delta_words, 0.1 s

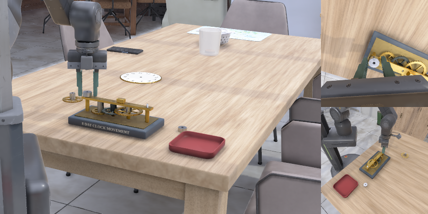R -197 453 1508, 0 100 0, 100 0 7, 33. Base. Camera 1301, 1 31 95, 100 -4 0

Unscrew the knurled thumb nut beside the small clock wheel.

R left 1 cw 6 B500500500
